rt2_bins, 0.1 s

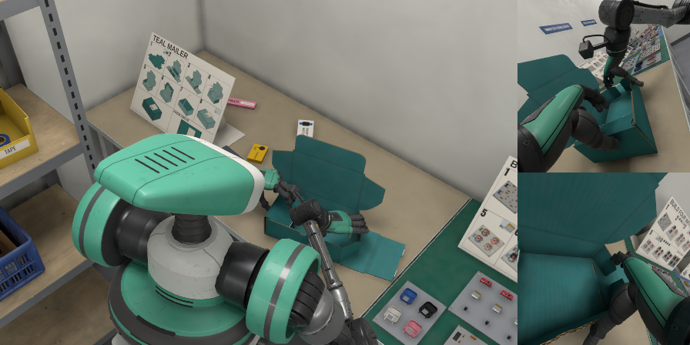R 464 -179 56, 8 -3 -100, 79 -61 8, 96, tips 15 -35 107, 21 128 109, 4 128 109, -12 129 106, -30 123 86. L 477 -6 95, 11 -51 -85, -18 83 -53, 58, tips 14 0 125, 24 -72 125, 6 -74 124, -10 -41 63, -21 -40 57. Base. Camera -517 -415 1269, 64 31 -70, 44 -90 0

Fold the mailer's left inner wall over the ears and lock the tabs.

0 128 128 128 128 128 128 0 128 128 128 128 128 128 128 128 128 128 128 128 128 128 128 128 129 127 128 128 128 119 128 128 128 128 128 128 128 128 128 128 128 128 128 128 128 128 128 128
